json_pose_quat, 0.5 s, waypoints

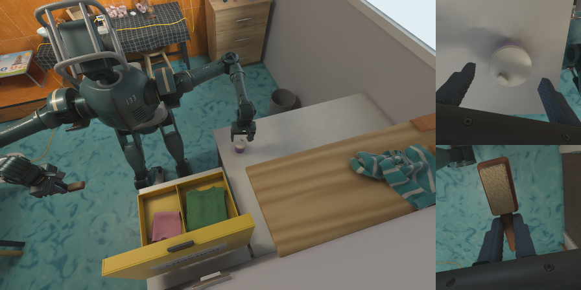R 353 -283 980, 0 0 -100, 100 -1 0, 15. L 271 504 868, 0 -1 -100, -26 -97 1, 85. Base. Camera 759 266 1730, -49 11 -86, 27 96 -3
{"right": {"position": [0.353, -0.283, 0.980], "rotation": [0.001, 0.711, 0.703, 0.001], "gripper": 0.015}, "left": {"position": [0.271, 0.504, 0.868], "rotation": [0.004, 0.991, -0.131, 0.003], "gripper": 0.085}, "base": [0.000, 0.000, 0.000]}

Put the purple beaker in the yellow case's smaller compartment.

{"right": {"gripper": 0.000}, "left": {"position": [0.271, 0.505, 0.802], "rotation": [0.003, 0.991, -0.131, 0.004]}}
